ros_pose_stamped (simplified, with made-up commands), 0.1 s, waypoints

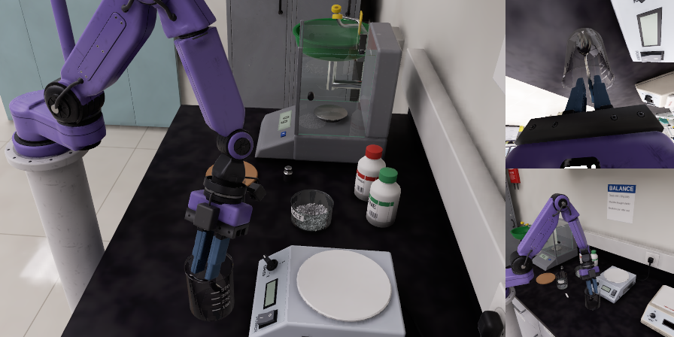R 370 -240 101, -20 -41 -89, 90 -43 0, 18. Camera 515 -806 686, -9 83 -56, 99 11 -1
pose: {position: {x: 0.3703, y: -0.2399, z: 0.1007}, orientation: {x: 0.823, y: 0.517, z: -0.199, w: 0.126}}
gripper: {position: 0.0180}

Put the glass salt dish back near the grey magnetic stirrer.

pose: {position: {x: 0.3751, y: -0.2315, z: 0.1226}, orientation: {x: 0.824, y: 0.517, z: -0.198, w: 0.122}}
gripper: {position: 0.0400}
